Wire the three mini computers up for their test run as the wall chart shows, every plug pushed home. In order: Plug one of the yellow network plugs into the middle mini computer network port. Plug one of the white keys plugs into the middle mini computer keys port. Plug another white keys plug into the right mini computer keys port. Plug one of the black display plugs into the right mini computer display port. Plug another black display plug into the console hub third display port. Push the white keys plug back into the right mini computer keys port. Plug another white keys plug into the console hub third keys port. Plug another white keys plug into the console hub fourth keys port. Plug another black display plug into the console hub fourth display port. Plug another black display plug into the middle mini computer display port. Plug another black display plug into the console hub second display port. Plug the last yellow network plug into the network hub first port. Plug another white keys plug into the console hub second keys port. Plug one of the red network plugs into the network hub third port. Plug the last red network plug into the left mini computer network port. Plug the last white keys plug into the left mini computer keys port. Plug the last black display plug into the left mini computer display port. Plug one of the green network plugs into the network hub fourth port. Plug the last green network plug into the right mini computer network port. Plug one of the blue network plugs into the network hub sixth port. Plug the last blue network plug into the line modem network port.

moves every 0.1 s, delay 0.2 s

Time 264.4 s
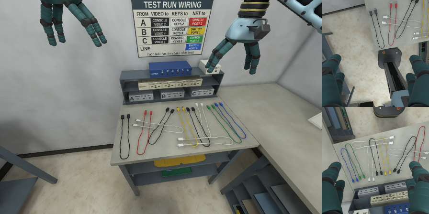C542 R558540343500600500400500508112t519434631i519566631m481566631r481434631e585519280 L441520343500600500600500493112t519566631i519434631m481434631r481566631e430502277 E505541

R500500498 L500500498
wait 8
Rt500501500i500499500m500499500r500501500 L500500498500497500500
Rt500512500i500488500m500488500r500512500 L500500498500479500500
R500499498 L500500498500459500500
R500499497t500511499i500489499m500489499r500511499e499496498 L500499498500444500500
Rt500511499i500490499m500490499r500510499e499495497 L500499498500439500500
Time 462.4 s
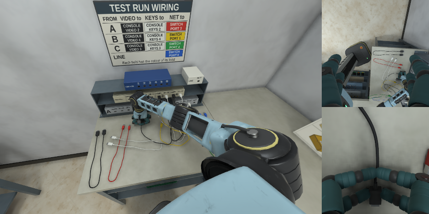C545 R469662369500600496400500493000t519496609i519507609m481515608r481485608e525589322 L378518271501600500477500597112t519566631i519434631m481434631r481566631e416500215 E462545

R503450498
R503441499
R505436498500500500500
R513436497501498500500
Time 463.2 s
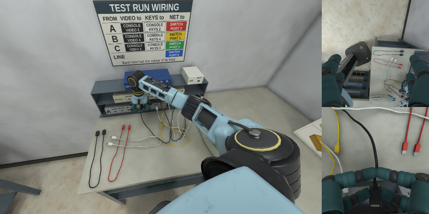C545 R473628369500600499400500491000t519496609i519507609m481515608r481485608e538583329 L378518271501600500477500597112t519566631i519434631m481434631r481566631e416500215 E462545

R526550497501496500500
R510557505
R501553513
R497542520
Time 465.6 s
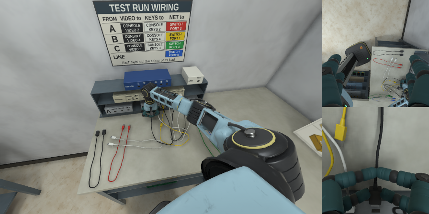C545 R484652379499600503402500481000t519496609i519507609m481515608r481485608e541588326 L378518271500600500477500597112t519566631i519434631m481434631r481566631e415500215 E462545

R499499506
R499498506
R500497507
R499497507
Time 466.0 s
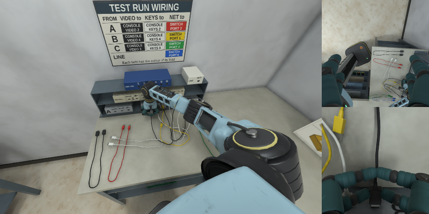C545 R483652382499600502402500481000t519496609i519507609m481515608r481485608e538587327 L378518271500600500477500597112t519566631i519434631m481434631r481566631e416500215 E462545

R499497508
R499498509
R499499509
R499499508
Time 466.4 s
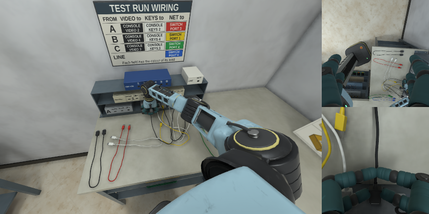C545 R483652385499600502402500481000t519496609i519507609m481514608r481485608e535586328 L378518271500600500477500597112t519566631i519434631m481434631r481566631e415500216 E462545

hold
R501498501
R501498497
R501498497
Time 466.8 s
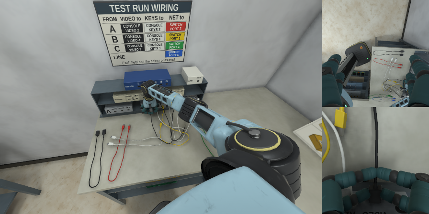C545 R482652386499600503402500481000t519496609i519507609m481514608r481485608e532585328 L378518271501600500477500597112t519566631i519434631m481434631r481566631e415500216 E462545

R501498497
hold
hold
hold
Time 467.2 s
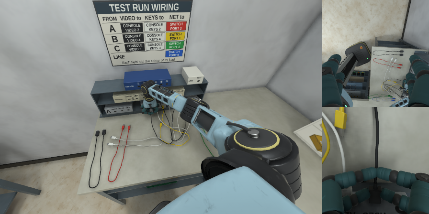C545 R483652384499600503402500481000t519496609i519507609m481514608r481485608e535585327 L378518271500600500477500597112t519566631i519434631m481434631r481566631e415500215 E462545

hold
Rt500510490i500484485m500485488r500516488
Rt500500496i500494493m500492495r500508494
Rt500490499i500508499m500502500r500499500
Rt500486500i500513500m500506501r500495501
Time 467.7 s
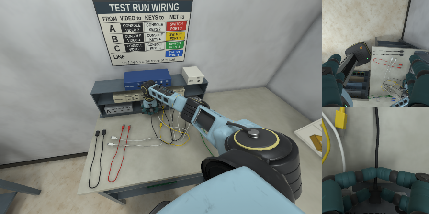C545 R483652384499600502402500481000t519495609i519507609m481514608r481485608e535585327 L378518271500600500477500597112t519566631i519434631m481434631r481566631e416500214 E462545

Rt500485502i500515502m500506501r500495501
Rt500492501i500509501m500505501r500496501
Ri500503500m500502500r500498500
hold
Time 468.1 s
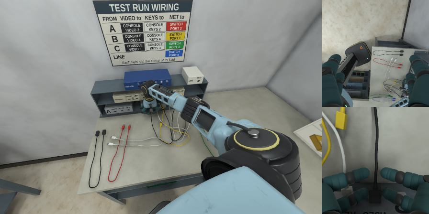C545 R483651384499600502402500481019t519482609i519517609m481519609r481481609e535585327 L378518271500600500477500597112t519566631i519434631m481434631r481566631e416500215 E462545

R501497498m500499500
R501491497r500501500
R502486492
R503483484
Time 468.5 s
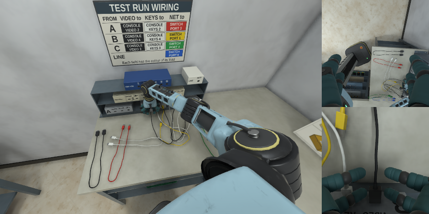C545 R483651384499600503402500481025t519479609i519520609m481521609r481479609e535585327 L378518271500600500477500597112t519566631i519434631m481434631r481566631e416500215 E462545

R505478476
R505472471
R505461473499500500500
R503450481e513488506
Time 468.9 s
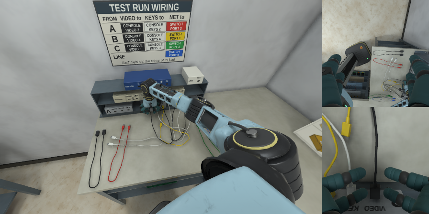C545 R484646380499600503402500481025t519479609i519520609m481520609r481480609e541586327 L378518271501600500477500597112t519566631i519434631m481434631r481566631e416500215 E462545

R498446482498500499500e505484508
R492449474r500499500
R486463462498500499500
R482479453
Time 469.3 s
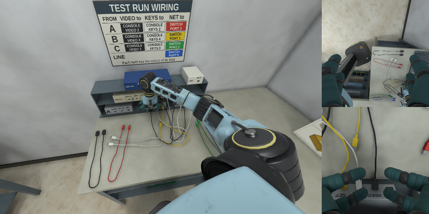C545 R484631373499600503402500481025t519479609i519520609m481520609r481480609e548584328 L378518271500600500477500597112t519566631i519434631m481434631r481566631e415500215 E462545

R481493451498500499500e495505497
R483501453e495502499
R486503460498500500500e495502499
R489503468498500500500e495503499
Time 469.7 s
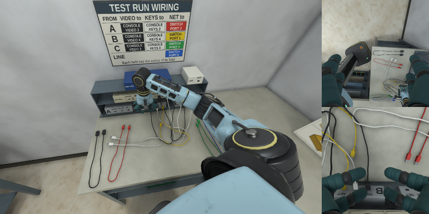C545 R479622359500600502402500481025t519479609i519520609m481520609r481479609e548584329 L378518271501600500477500597112t519566631i519434631m481434631r481566631e416500215 E462545

R492502477
hold
hold
hold
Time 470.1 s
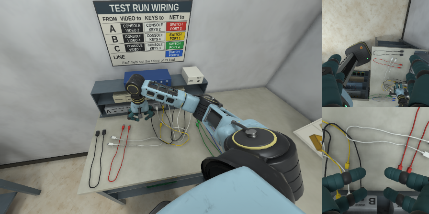C545 R475623347500600501402501481025t519479609i519520609m481520609r481479609e547585328 L378518271500600500477500597112t519566631i519434631m481434631r481566631e416500215 E462545

hold
B500500501
B500500508
B500500520
B500500535
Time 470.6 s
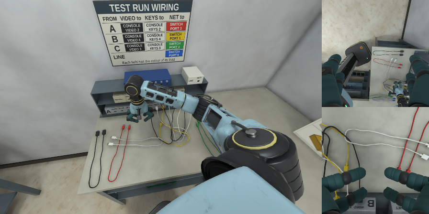C545 R475623346500600500402500481025t519479609i519520609m481520609r481479609e547585328 L378518271500600500477500597112t519566631i519434631m481434631r481566631e416500215 E462545

B500500548
B500500559
B500500566
B500500571
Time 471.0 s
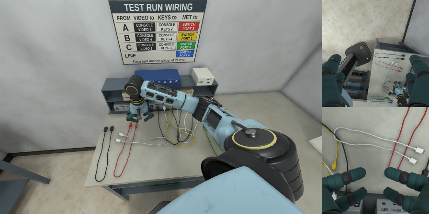C545 R475623346500600500402500481025t519479609i519520609m481520609r481479609e547585328 L378518271500600500477500597112t519566631i519434631m481434631r481566631e415500215 E462545

B500500572
B500500570
B500500564
B500500556
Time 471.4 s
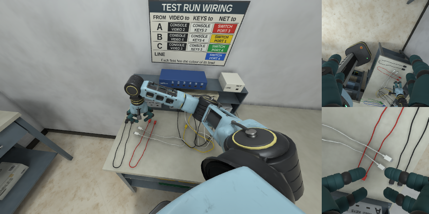C545 R475623346500600500402500481025t519479609i519520609m481520609r481479609e547585328 L378518271501600500477500597112t519566631i519434631m481434631r481566631e416500215 E462545

B500500545
B500500532
B500500517
hold
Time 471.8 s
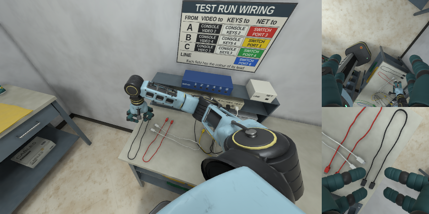C545 R475623346501600500402501481025t519479609i519520609m481520609r481479609e547585328 L378518271501600500477500597112t519566631i519434631m481434631r481566631e416500215 E462545

R501500500
hold
hold
hold
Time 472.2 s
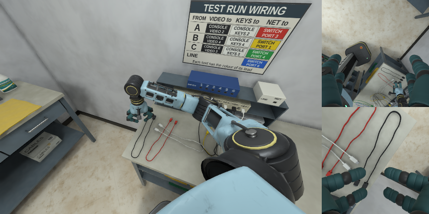C545 R475623346500600500402500481025t519479609i519520609m481520609r481479609e547585328 L378518271501600500477500597112t519566631i519434631m481434631r481566631e416500215 E462545

R503504503t500498500i500503500m500503500r500498500
R506509509500501500500
R509517517500505500500r500498500
R512523524499510500500
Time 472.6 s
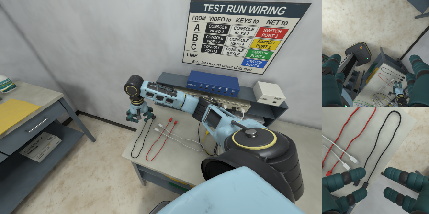C545 R475624347500600500402500481026t519479609i519521609m481521609r481479609e547585328 L378518271500600500477500597112t519566631i519434631m481434631r481566631e416500215 E462545

R515531531499517500500
R517537537499523500500
R517542540499526501500
R517543540499526501500
